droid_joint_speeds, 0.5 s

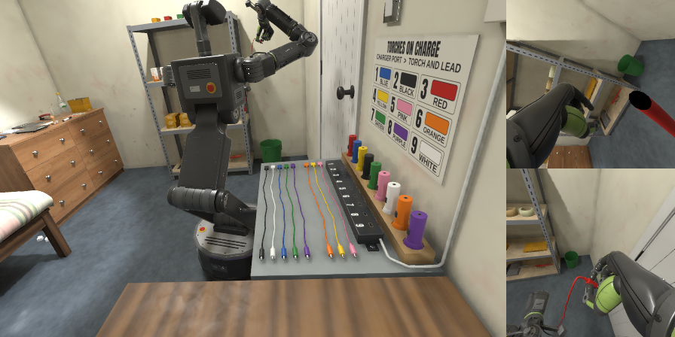R joints 104 42 -51 110 80 -102 90, 448 -127 1242, 13 48 -87, 96 -27 0, 1, tips 17 34 106, 19 56 108, 6 45 64, -10 43 57, -22 42 51. L joints 76 21 -89 114 25 -114 71, 480 96 913, 18 47 -87, -98 3 -18, 11, tips 15 -28 125, 15 -65 125, 6 -43 74, -10 -40 66, -22 -39 59. Torso joints 382. Base. Camera -1098 -627 1241, 83 34 -44, 33 -94 -11

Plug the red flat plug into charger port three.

[0.03, -0.01, -0.02, -0.02, 0.01, 0.00, 0.00, 1.00, 0.000, 0.000, 0.000, 0.000, 0.000, 0.000, 0.000, 0.000, 0.000, 0.000, 0.000, 0.000, 0.000, 0.000, 0.000, 0.00, 0.00, 0.00, 0.00, 0.00, 0.00, 0.00, 0.89, 0.000, 0.000, 0.000, 0.000, 0.000, 0.000, 0.000, 0.000, 0.000, 0.000, 0.000, 0.000, 0.000, 0.000, 0.000, -0.002, 0.000, 0.000, 0.000]
